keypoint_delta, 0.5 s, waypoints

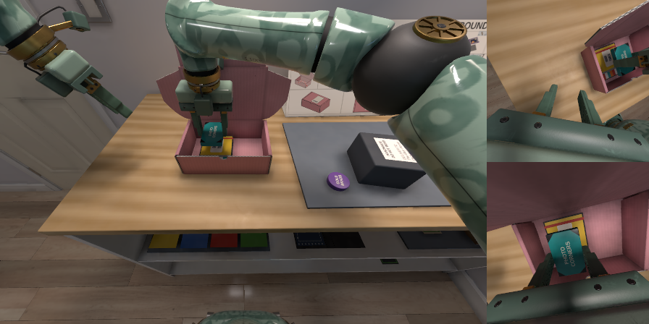R -80 264 341, -1 100 5, 100 1 0, 53. L -285 201 338, 31 93 21, 81 -14 -57, 40. Base. Head 0 49. Camera 1206, 0 75 66, 100 0 0

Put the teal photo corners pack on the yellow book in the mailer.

R498552502511499499491499499 L500500500 B500500500
